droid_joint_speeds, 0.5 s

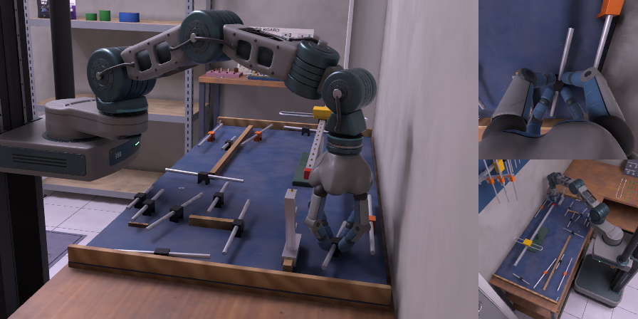R joints 22 0 61 49 0 70 20, 702 -266 42, 0 0 -100, 74 -67 0, 20, tips 0 -19 157, 22 0 157, 0 20 157, -22 0 158. Torso joints 583. Base. Camera 714 -1145 445, -20 93 -29, 97 22 3

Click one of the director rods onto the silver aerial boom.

[-0.03, -0.05, -0.21, 0.15, 0.00, 0.06, -0.14, 0.97, 0.000, 0.000, 0.000, 0.000, 0.000, 0.000, 0.000, 0.000, 0.000, 0.000, 0.000, 0.000, 0.000, 0.000, 0.000, 0.000]
